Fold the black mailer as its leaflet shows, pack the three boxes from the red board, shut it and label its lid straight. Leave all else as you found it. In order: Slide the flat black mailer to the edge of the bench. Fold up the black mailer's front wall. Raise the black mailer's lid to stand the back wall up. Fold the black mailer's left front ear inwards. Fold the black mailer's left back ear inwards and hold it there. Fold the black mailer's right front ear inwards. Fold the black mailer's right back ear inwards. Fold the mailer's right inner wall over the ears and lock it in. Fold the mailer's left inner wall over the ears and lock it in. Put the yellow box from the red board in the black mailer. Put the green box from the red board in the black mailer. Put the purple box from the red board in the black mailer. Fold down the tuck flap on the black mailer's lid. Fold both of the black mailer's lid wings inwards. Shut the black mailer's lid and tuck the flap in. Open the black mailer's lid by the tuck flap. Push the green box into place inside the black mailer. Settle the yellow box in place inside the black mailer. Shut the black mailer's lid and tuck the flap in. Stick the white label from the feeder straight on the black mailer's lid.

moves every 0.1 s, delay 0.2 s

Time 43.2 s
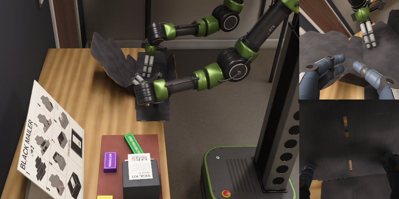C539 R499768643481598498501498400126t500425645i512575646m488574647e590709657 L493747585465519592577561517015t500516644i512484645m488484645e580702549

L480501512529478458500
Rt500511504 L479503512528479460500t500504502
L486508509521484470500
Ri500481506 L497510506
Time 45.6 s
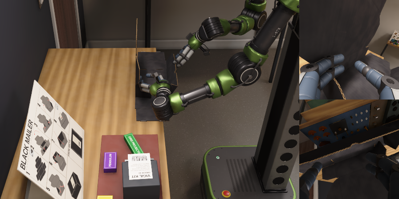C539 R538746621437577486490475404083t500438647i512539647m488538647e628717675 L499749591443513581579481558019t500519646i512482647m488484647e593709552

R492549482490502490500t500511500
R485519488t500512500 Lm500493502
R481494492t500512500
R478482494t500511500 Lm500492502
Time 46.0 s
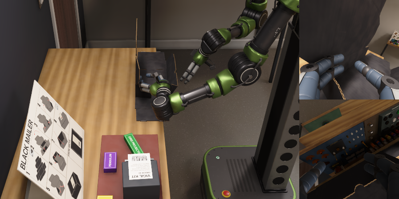C539 R545766614447582476482462409072t500446646i512536647m488536647e628717675 L499749591443513581579482558020t500519646i512482647m488483646e593709552

R475480494t500507499i500493499m500493499 Lm500492501
R474483495t500520496i500483497m500483497 L501505501499500501500m500492501
R480488496t500531491i500476494m500476494 L502508502496500511500
Rt500498501i500506501m500508501 L503511502492500522500
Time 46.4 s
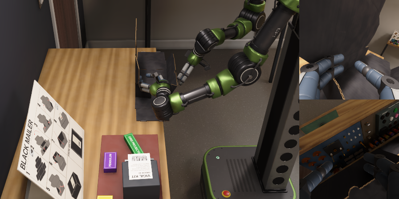C539 R538763611449582474481460410057t500460646i512534646m488534646e624717671 L499749591443513581579482558020t500519646i512482647m488483647e593709552

Rm500518503 L504513504490500527500m500492502
Ri500516503m500523503 L504513507490500525500
Rm500516501 L503512509493501517500
R501499503498500500500t500498500 L502511511
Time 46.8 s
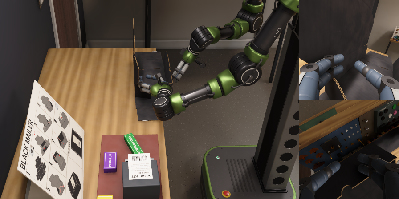C539 R533761611449582474481460410042t500470644i512529646m488529646e621717668 L499750591441508580581498559021t500519646i512482647m488481647e594710553

R509495519489500498500 L503511509m500499500
R517489538479499496500m500500501 Lm500502499
R515485557471499495500m500494500 Lt500503500m500504499
R507484567467499494500m500492500 Lm500505499
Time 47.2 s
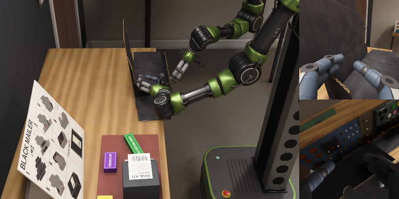C539 R534760612450581470481456412059t500463645i512535647m488544647e625717672 L498751593441504581580514558022t500517645i512482647m488474648e594710554

R495485570466499495500 L507510503t500504500m500506499
R487487570467499495500 Lt500505501m500507499
R477490568467499496500 Lm500507499
R472492565468499496500 Lt500505501m500507499
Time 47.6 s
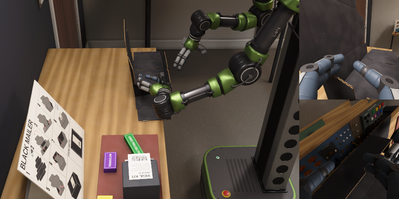C539 R538756629454572447479434428056t500463645i512535647m488537647e639716676 L498751594441505581580514558021t500517645i512482647m488476647e594710554

R475494550475500498500 Lm500506499
Lm500505499
R493497515 Lm500504499
hold
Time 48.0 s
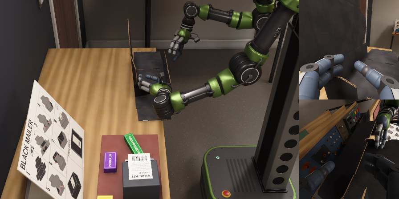C539 R531753647457552426477414453055t500463645i512535647m488536647e636716669 L498751594441505580580514558020t500519646i512482647m488482647e594710554

Lm500502499
R500500500500500500500
Lt500503500m500501500
L506510501m500499500
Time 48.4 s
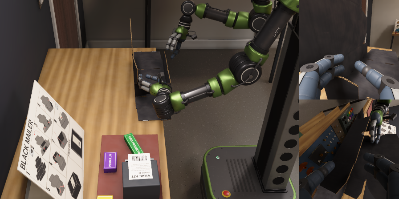C539 R530753651457547423478412459055t500463645i512535647m488536647e634716669 L498751594441505580580514558019t500519646i512482647m488484646e594710554

R499500500
R489500504500498500500
R476500508500495500500 Lm500499500
R465502506500490500500
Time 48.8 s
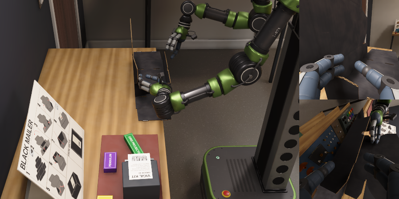C539 R530753651457547423478412459055t500463645i512535647m488536647e634716669 L498751594441505580580514558020t500519645i512482647m488484646e594710554

R459504500500486500500
R460506489500484500500 Lm500499500
R464507479500482499500
R472508470500482498500 Lm500499501
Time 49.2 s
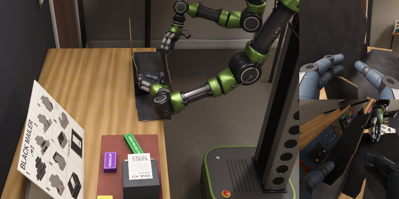C539 R522753653463547420481412457055t500463645i512535647m488536647e622717671 L498751594441505580580513558020t500519645i512482647m488483646e594710554

R480510463500481497500
R490510459500480494500
R500510458500478491500 Lt500502500m500501500
R512508461500478489500
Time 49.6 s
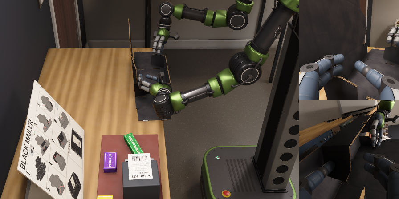C539 R512756646480547414488412455055t500463645i512535647m488536647e606715673 L498751594441505580580514558021t500520645i512482647m488481647e594710554

R521505466500480489500 Lm500502500
R520503476500486492500
R513501487
R497499504500503502500 Lt500501500
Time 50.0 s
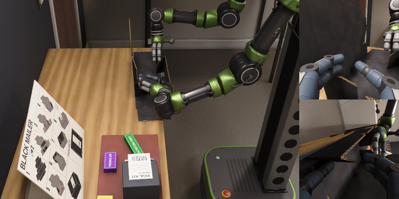C539 R514759635504547412489413453055t500463645i512535647m488536647e596712672 L498751594441504580580515558021t500520645i512482647m488481647e594710554

R483498520499512507500t500501501 Lm500502499
R480494535500521511500
R484490545500524514500
R488487549501516520500
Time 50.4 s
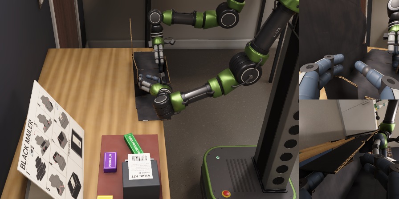C539 R515759633507547412490413452055t500463645i512535647m488536647e595712671 L499751594441504580580514558021t500520645i512482647m488482647e594710554

R488487548502503527500
R483489544503491532500t500500499
R476494540505485534500 Lt500501501m500500501
R470499535505482535500
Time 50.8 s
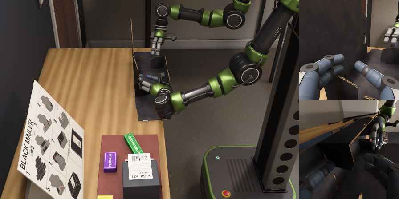C539 R510755649481546413501412452054t500464646i512535647m488536647e605715674 L499751594441504580580514558020t500519645i512482647m488483646e594710554

R465503530506482536500t500499500
R461505526506482536500 Lm500499500
R458507521506482536500 Lt500501500
R455507516506482536500
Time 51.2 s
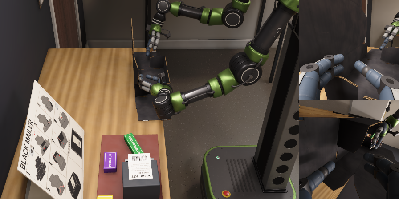C539 R503754658481545413536420451055t500464645i512535647m488536647e603714676 L499751594441504580580515558020t500519646i512482647m488483647e594710554

R455507510505483535500
R463505497504487527500
R474503482
R490501464 Lt500501499m500500499
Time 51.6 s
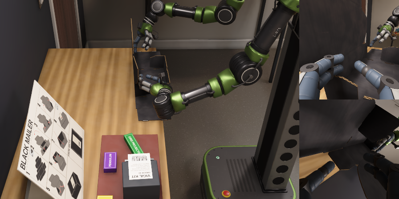C539 R490756665481544412571444457055t500463645i512535647m488536647e594711680 L499751594441504580580515558020t500519646i512482647m488482647e594710554

R503500453
R517499462500502498500 Lt500502500
R526499478499504494500
R527498493498508486500
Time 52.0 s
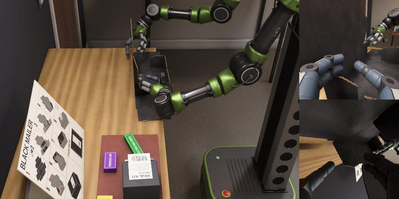C539 R484757657481543412581456461055t500463645i512535647m488536647e591710679 L499751594441504580580515558019t500518645i512482647m488482646e594710554

R524497498496511479500 Lm500499501
R520497498495514473500 Lt500502500
R517498495494516470500t500501500
R515498492494516468500
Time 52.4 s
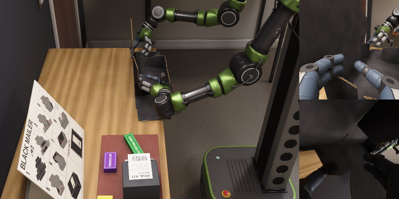C539 R491756652480544412573447457056t500463646i512535647m488536647e598713676 L499751594441504580580515558020t500519645i512482647m488482646e594710554

R513499489494517468500
R511501484495516468500
R510504478495516470500
R510508470497510481500t500501500 Lm500499501
